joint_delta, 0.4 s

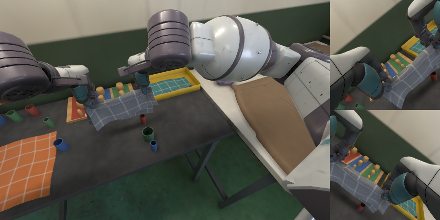R joints 95 59 -58 141 47 -96 72, 594 -179 198, 10 -1 -99, 99 -4 10, 0, tips 18 52 153, 27 66 155, 5 65 155. L joints 113 41 -78 130 51 -80 65, 633 -8 195, 9 -5 -99, -92 39 -10, 0, tips 24 -45 153, 29 -63 155, 7 -54 151. Torso joints 383. Head -32 49. Camera 219 -41 530, 56 -35 -75, -52 -85 0

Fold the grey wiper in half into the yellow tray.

R477599521496510602454501t508531487i502479491m502489494 L503424491472456473540500t501471488i499522490m501504497
